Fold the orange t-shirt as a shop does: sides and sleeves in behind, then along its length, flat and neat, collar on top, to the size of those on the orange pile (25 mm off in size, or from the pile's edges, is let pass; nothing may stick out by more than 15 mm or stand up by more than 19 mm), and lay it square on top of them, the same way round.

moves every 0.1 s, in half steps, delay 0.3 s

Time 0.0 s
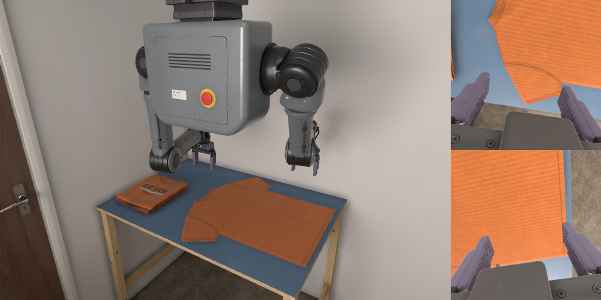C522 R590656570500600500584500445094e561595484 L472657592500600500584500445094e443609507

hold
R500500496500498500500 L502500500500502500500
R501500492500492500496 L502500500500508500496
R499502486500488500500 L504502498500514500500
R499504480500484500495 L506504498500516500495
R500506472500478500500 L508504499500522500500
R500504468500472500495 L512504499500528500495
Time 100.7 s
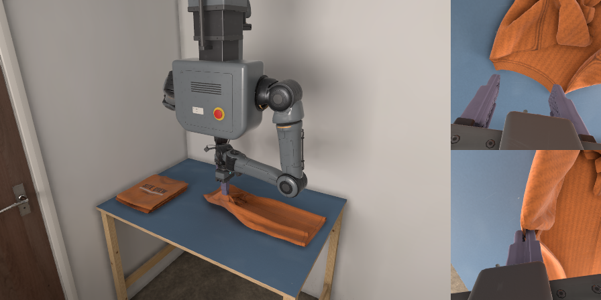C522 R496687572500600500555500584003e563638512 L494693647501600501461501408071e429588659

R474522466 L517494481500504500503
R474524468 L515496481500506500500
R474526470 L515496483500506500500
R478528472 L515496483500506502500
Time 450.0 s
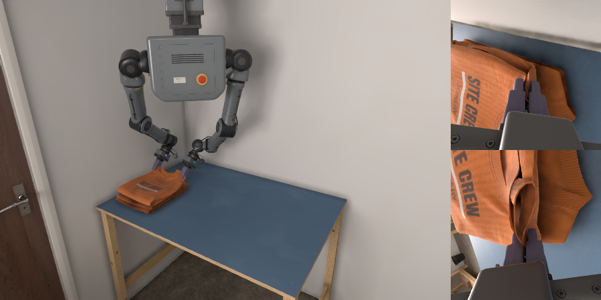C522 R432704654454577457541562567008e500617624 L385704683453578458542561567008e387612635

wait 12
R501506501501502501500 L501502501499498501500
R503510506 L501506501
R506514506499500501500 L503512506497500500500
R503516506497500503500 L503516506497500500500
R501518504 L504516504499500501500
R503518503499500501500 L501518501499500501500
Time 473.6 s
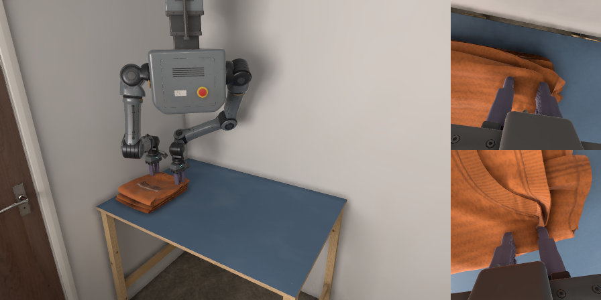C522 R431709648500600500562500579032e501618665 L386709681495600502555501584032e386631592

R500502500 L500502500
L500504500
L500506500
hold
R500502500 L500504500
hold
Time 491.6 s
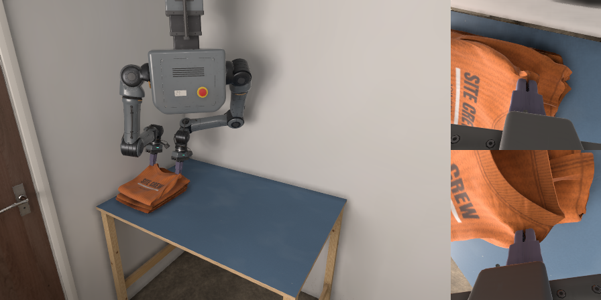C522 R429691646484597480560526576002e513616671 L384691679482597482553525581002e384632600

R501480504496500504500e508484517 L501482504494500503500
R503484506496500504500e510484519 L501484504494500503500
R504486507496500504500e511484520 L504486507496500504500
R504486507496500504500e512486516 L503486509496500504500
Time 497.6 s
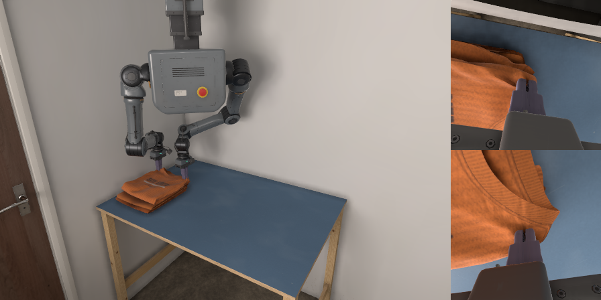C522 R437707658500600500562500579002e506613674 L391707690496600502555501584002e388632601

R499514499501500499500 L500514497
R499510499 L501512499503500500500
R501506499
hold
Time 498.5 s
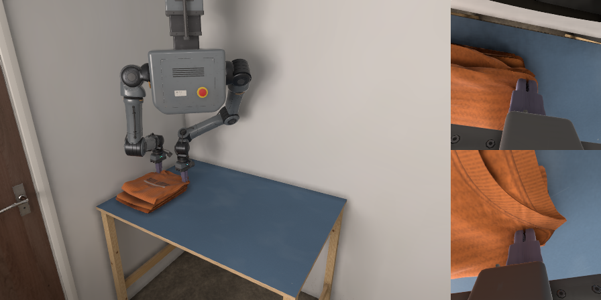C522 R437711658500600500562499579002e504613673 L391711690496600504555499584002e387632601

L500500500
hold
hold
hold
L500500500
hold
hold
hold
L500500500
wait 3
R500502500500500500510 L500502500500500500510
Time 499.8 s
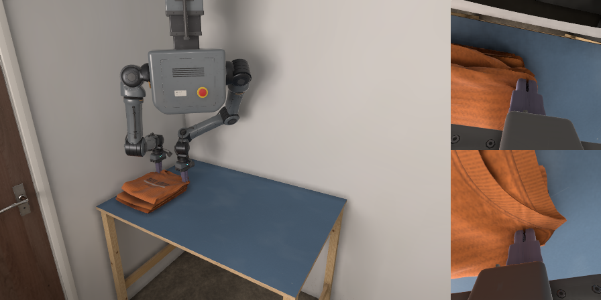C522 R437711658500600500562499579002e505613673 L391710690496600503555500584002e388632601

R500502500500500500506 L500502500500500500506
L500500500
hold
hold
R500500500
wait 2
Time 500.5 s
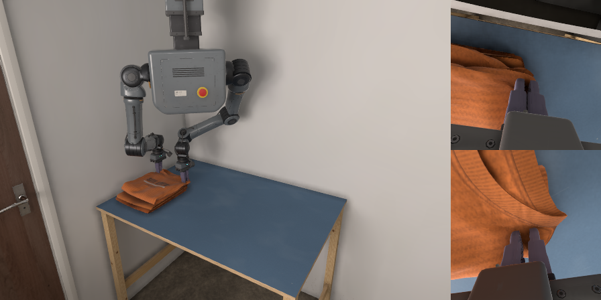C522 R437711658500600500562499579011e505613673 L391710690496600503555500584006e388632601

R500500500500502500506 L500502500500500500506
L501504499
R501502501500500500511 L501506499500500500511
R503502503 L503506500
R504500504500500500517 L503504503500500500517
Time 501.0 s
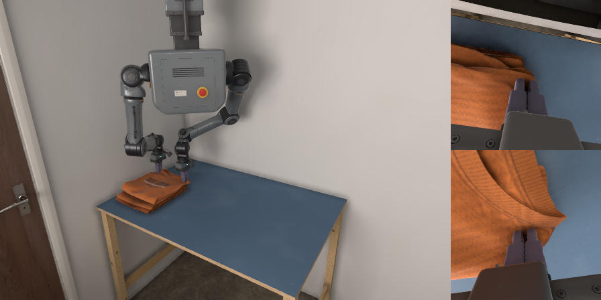C522 R437711658500600500562499578006e505613673 L391710690496600503555499584006e388632601

R504500504 L504502504
R503500503500500500505 L503502503499500501505
R501500504 L503502506
R503500506500500500506 L503502506500500500506
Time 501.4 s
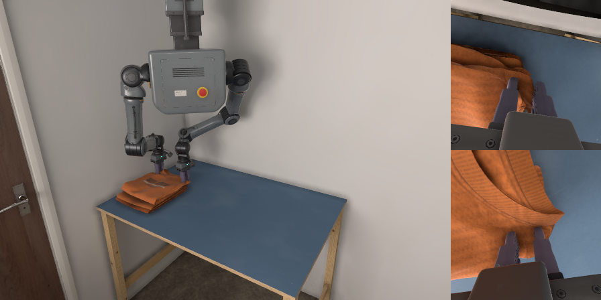C522 R437711659500600500562500578023e505613674 L392711691496600503555500584023e388632602

R503500506 L504500504
R504500504 L503500503
R504502504 L503502506
R504502507 L504502507
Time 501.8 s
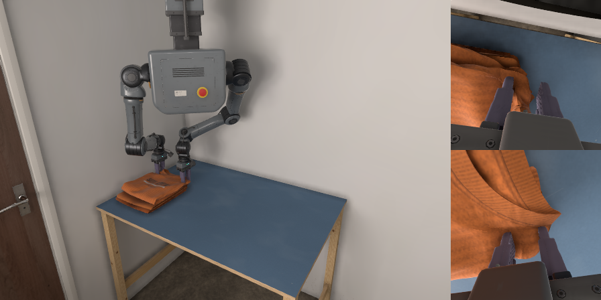C522 R438711660500600500562500578034e506613674 L392711692495600503555500584034e387632603

R504500507 L506500506
L504500504
hold
R501500501
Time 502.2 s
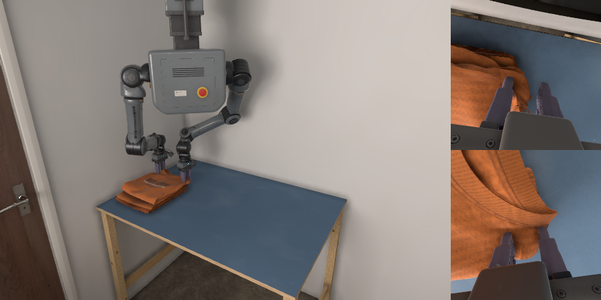C522 R439711661500600500562500578034e507613675 L393711693495600503555500584034e388632605

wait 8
R501496501 L501498501
R501492501499500501500 L501492501
R501484501497500503500 L503484503499500501500
R501478501 L503478503497500503500
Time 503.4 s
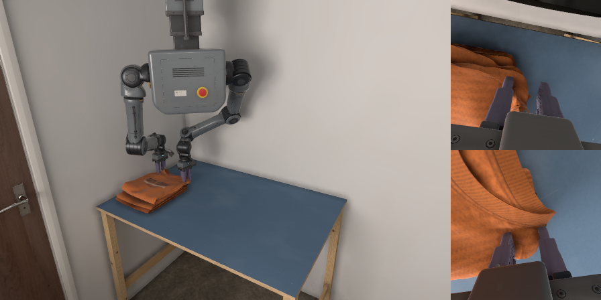C522 R439711661500600500562500578034e507613675 L393711693495600503555500584034e388632605

R500474503497498503500 L503474503497500503500
R500474503 L501474501497500503500
R503474503496500501500 L503474503497500503500
R503472503496500501500 L503472503497500503500
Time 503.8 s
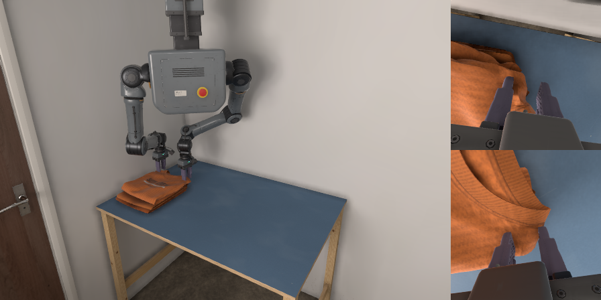C522 R439707661499600499562502578034e510611676 L394707694494600502555502584034e388632605

R501470504497500503500 L504470501497500503500
R501470504497500503500 L506470500
R504470504497500503500 L504470501496500501500
R503470506497500503500e510486516 L504470501496500501500
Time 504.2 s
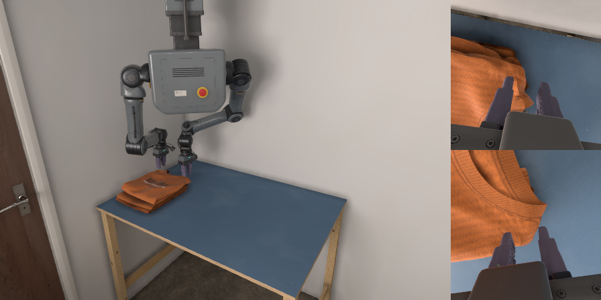C522 R440701662497600496562505579034e512610678 L394701694492600499555505584034e387632606

R503476506496500501500 L504474501499500501500
R501484501 L503484500499500501500
R501492499 L501494499499500501500
L500498500
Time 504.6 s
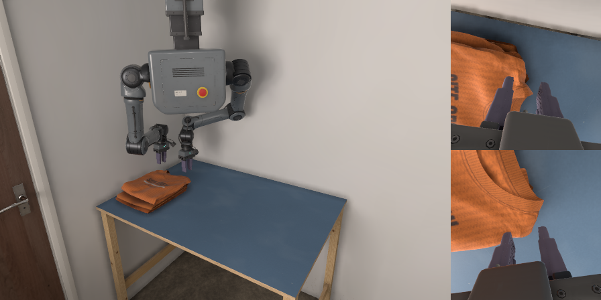C522 R440694663495600494561508579034e514608681 L395694694491600498555507583034e388632606

hold
hold
R501502501497500503500 L501502501497502503500
R504504504493498507500 L503504503494502506500
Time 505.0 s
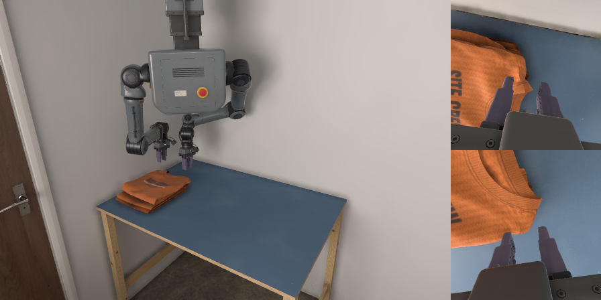C522 R441692663495600493561509578034e515607681 L395693694490599497555508583034e387632607

R507506507489498508500 L504506504489504508500
R508510506486498511500 L504508504486506511500
R508512506480498514500 L504510504483508514500
R511514506479498515500 L504512504481508515500
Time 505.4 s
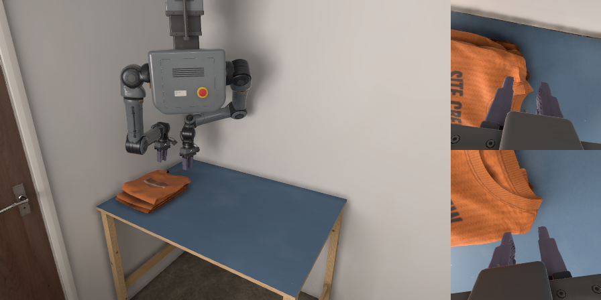C522 R441693664491599488560515578034e518607681 L396693695486599492556514582034e386632610

R511514509477498517500 L504512504480508514500
R508514506477498517500 L503512503480508514500
R506514503479496518500 L501514501480508517500
R506514503478496518500 L500514500480508517500
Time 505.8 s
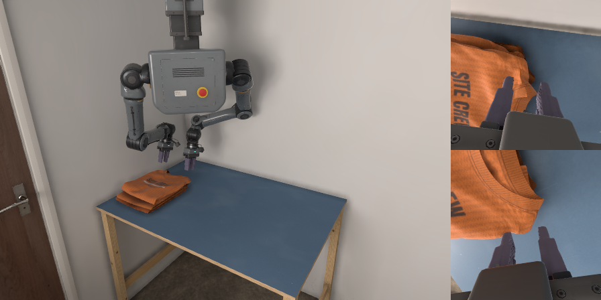C522 R443696665480594472556534575034e527608680 L397696696474595480558532575034e385630621

R506516503479498515500 L500514500481508515500
R504516501479498515500 L500516500481508515500
R501518499477498517500 L499518499480508514500
R501518496477496517500 L500518500480508514500
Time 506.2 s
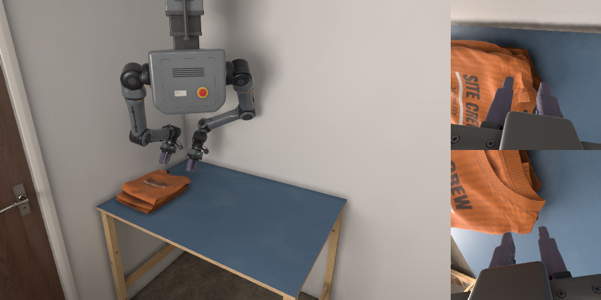C522 R445700666470585456549553569034e529608679 L397699696461587468557550565034e387627632

R500518494479496515500 L499518499481508515500
R500520497480498514500 L497518497481508515500
R500520497484498510500 L497518497486506511500
R499516499490498507500 L497516497491502506500
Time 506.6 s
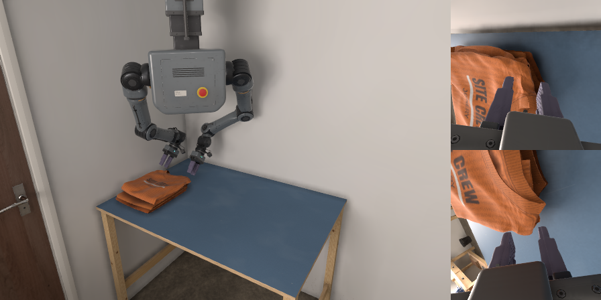C522 R445703666461571442540570559034e525610678 L397703695449575458554565553034e393622643

R497514497 L497514497
R499510499 L499512499500502500500
R501506499
hold
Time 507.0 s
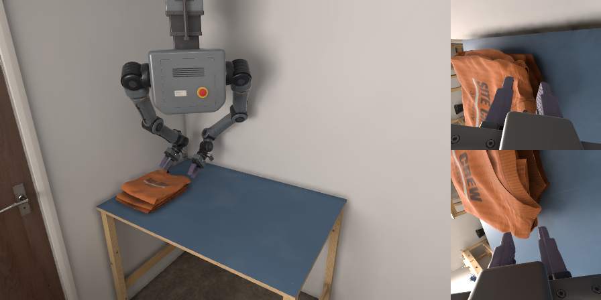C522 R445707665458564436535577554034e517611677 L396707695444569454551572546034e400617651

hold
hold
R500502503500502500500 L501502499500496500503
R501502507500506500505 L501504499501494499508
R503502509500508500500 L506506500501494499500
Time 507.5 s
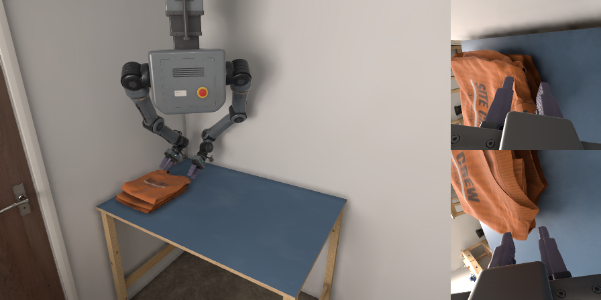C522 R445708665458564436535577554034e516611677 L396708695444569455552572546034e400617651

R503502511500510500509 L506508497500490497515
R501504513500514500500 L509506497500488497500
R498506516500516500503 L510506496500486497514
R497506511500516500500 L514506492500486497500
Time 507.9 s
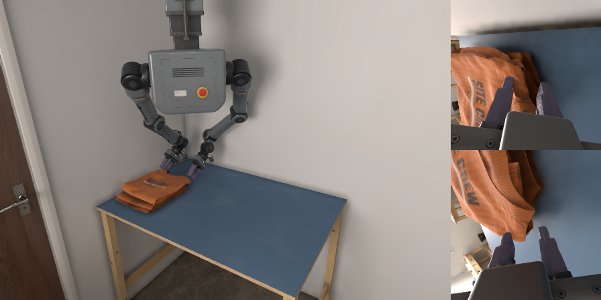C522 R445708667454564438538577552043e519612676 L397709694447570452550571549040e402615653

R496504513500518500500 L516506490500486497500
R494504508500518500500 L514504492503488497500
R493504507500516500500 L513502493501492499500
R490502504500516500500 L509504489500496500500
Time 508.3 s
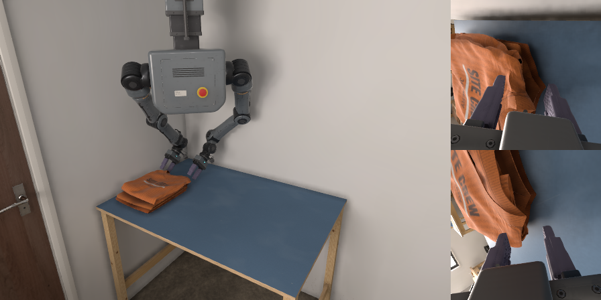C522 R444709670447564445544577546046e523614674 L400710693454571446546570554054e405613656

R490502504500516500500 L510500493
R490502501500512500500 L507500490
R486502497500508500500 L503500492
R486500497 L500500492
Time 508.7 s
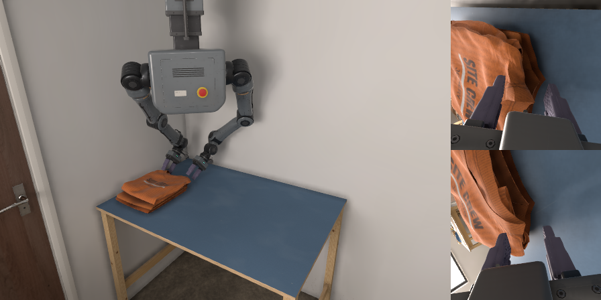C522 R443710671440564452550577540046e528616670 L402711691457572446544569557054e404615653

R487500493500502500500 L500500492
R486500491 L497500491
R486502488 L494500491
R485500490 L494498491
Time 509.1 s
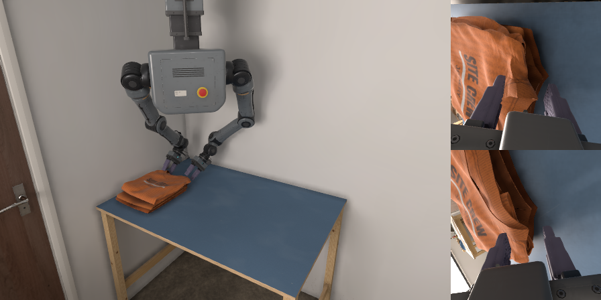C522 R440710670439564454552577538046e528617669 L403711689457572446544569557054e403617650

R487500490 L494500491
R490500493 L494500494
R494500494 L494500494
hold
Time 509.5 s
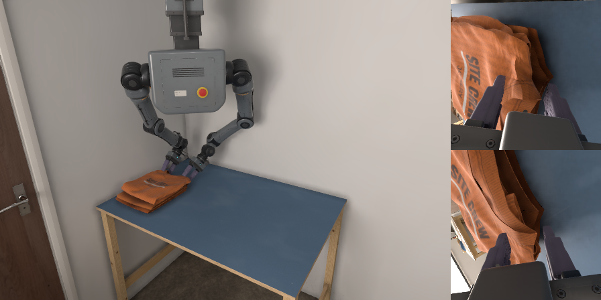C522 R437711668439564454551577538046e527618668 L402710688457572446544569557054e401620647

R499500499
hold
hold
hold
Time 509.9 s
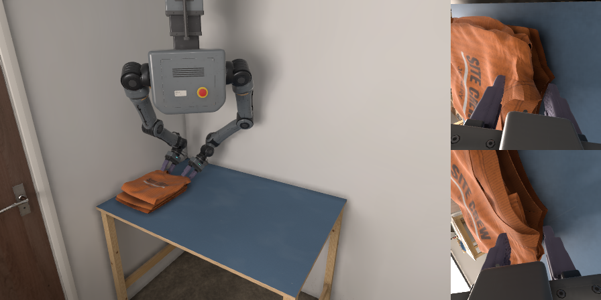C522 R436710667439564454552577538046e526618667 L401710687457572446544569557054e400621646

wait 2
R501500499500500500494 L500502497499500499492
R501500499500500500488 L500502497499500499485
L501500499
R503500500500500500481 L504500501499500501484
R503500503 L507498504
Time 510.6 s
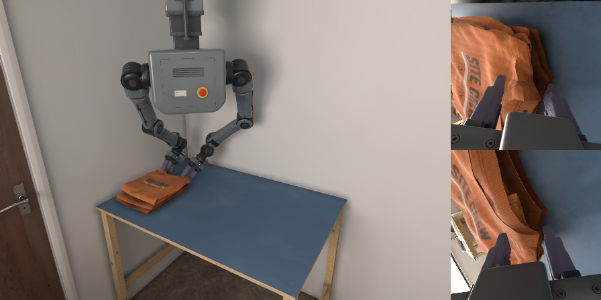C522 R436710667439564454551577538046e527618667 L401710687458572445545569557048e400620646

R504500504500500500489 L507498504500500500490
R504500501 L504498504500500500490
R504502501500500500492 L504498504500500500494
R504502504 L506498503
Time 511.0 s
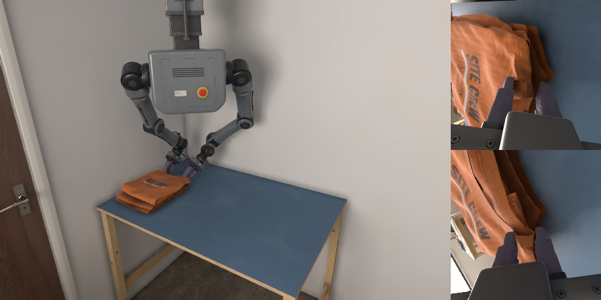C522 R437710668439564454551577538021e527618668 L402710687457572445544570556022e401619647

R503500503500500500496 L506500503500500500490
R503500500 L506500503500500500490
R506500503500500500495 L506500503500500500494
R504502504 L506502503
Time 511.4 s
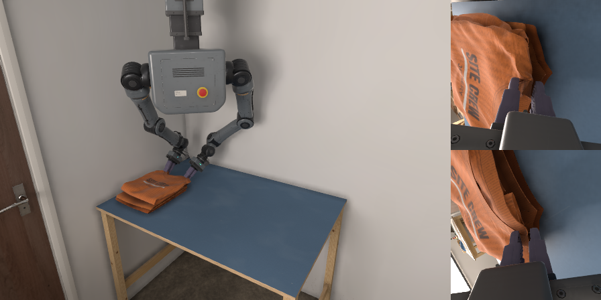C522 R437711668439564454551577538008e527618668 L403710688457572445544570556012e402619648

R503504503 L504504504
R503506503 L503504506
R506506503 L504504504
hold
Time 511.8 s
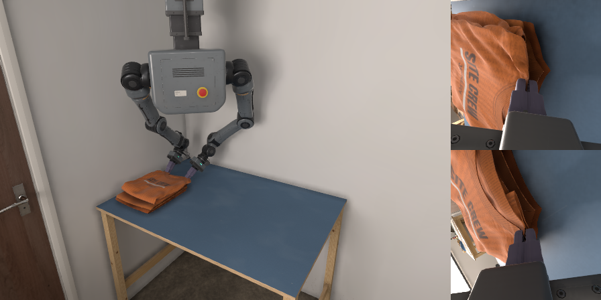C522 R438711669439564454551577538003e527618668 L404710689457571445544570556003e404617651

hold
L500502500
hold
hold
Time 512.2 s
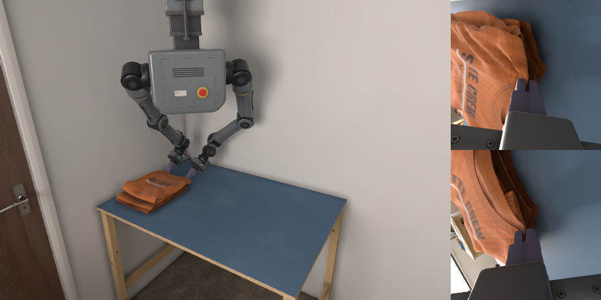C522 R439712669439564454551577538003e527617668 L405711689457571445544570556003e406615653

hold
hold
hold
hold
hold
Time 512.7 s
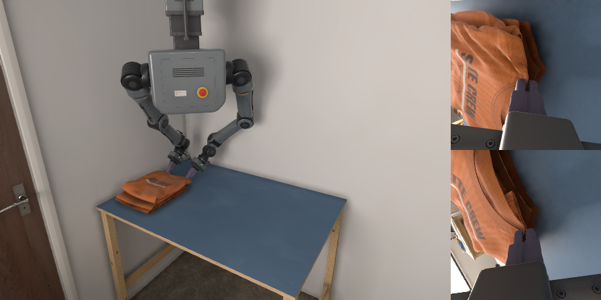C522 R439712669439564454551577538003e527617668 L405711689457571445544570556003e406615653

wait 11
R500496500 L500496500
R500490500501500499500 L500490500501500499500
R501486501 L501486501
R500480500 L503482503
R501478504501500499500e518490507 L503480506
R501478504 L501480504501500499500
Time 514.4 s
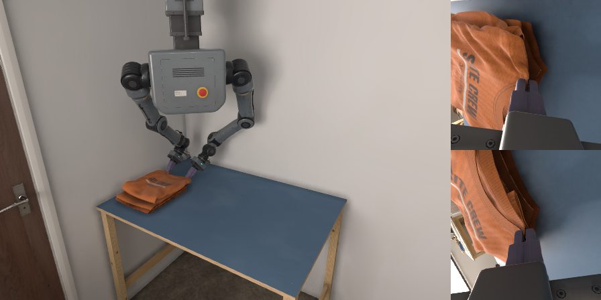C522 R439710669439565455552576539003e529617668 L405709689458572445545569557003e404618650

R501478504 L503480506
R504480504500500500500 L503482506
R506484506501500499500 L506484509503500500500
R504486507 L507484510
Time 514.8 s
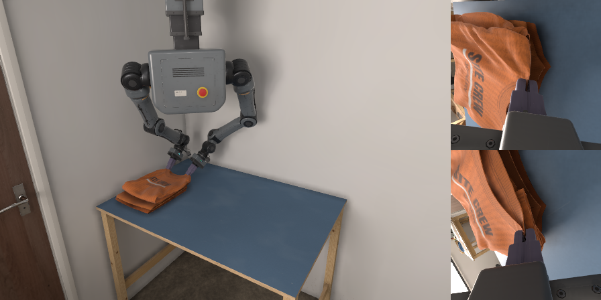C522 R439705670439566455552575539003e532615669 L406705690458573446545568557003e401620646

R504486507501500499500 L506488509
R505488511 L508490511
R507490513 L510490513501500499500
R507492510500500497500 L507492513
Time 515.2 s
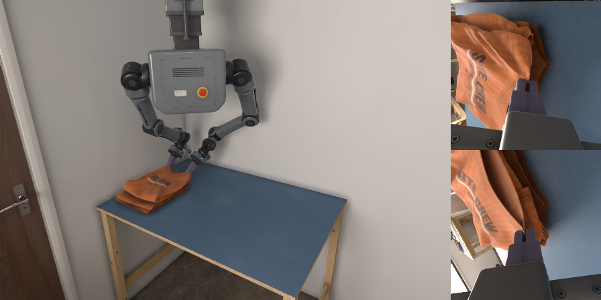C522 R440702671440567456553574540003e535614670 L407702692458574447545568558003e401620646

R507494510 L505494511
R505496511 L508496511
R506498509 L507498510501500499500
R504500504501500499500 L504498507
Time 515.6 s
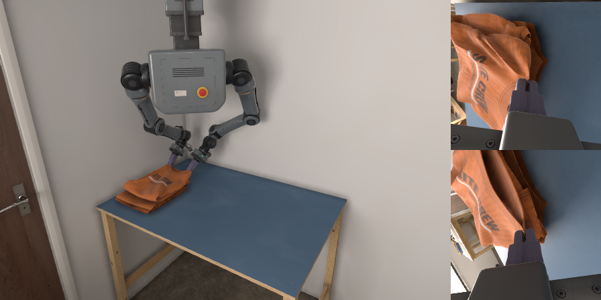C522 R442700673441568456555573540003e536613671 L408700695458574447546567558003e402619648

R501500501
L501500501
hold
hold
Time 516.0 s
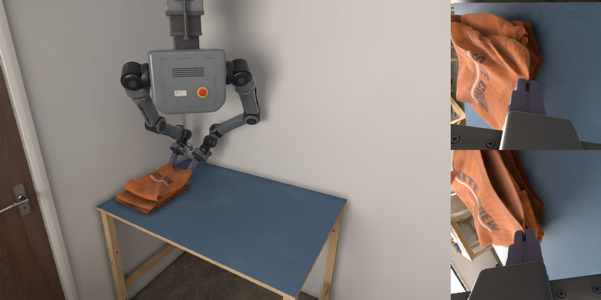C522 R442700675442569457555573541003e536613671 L409699696459575448546567559003e403618650

hold
R501502501 L501502501
R501506501 L501506501
R500512500501500499500 L500512503501500499500
R501516499503500497500 L499516501503502497500
R501516499503500497500 L500516500
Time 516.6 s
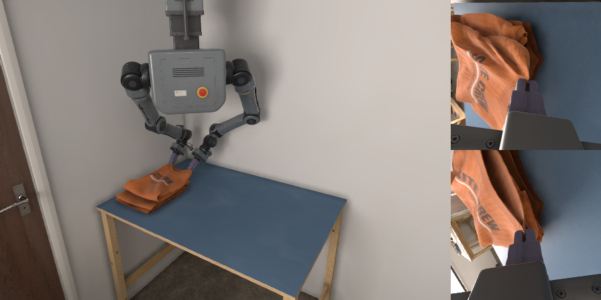C522 R443700675442568456555573541003e536613671 L410700697459575448546567559003e404617650

R501516499503500497500 L500518500501500499500
R500516500503500497500 L500516503503500497500
R501516501501500496500 L500516500504500499500
R501518499501500496500 L500516500
